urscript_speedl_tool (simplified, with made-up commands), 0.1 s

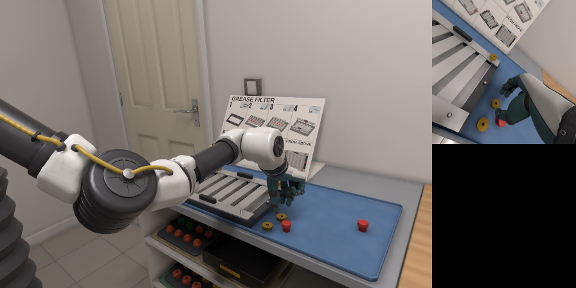R 143 380 639, 0 100 0, 65 0 76, 33, tips 15 22 124, 24 70 125, 6 71 126, -10 40 66, -21 39 60. Base. Camera 1284, -2 30 95, 100 7 0

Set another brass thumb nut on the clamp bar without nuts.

speedl(in_tool([0.000, 0.000, 0.000, 0.00, 0.00, 0.00]), a=5)
rq_move(165)
set_thumb([0.000, 0.000, 0.000])
set_index([0.000, 0.000, 0.000])
set_middle([0.000, 0.000, 0.000])
set_ring([0.000, 0.000, 0.000])
set_little([0.000, 0.000, 0.000])
set_base([0.000, 0.000, 0.00])
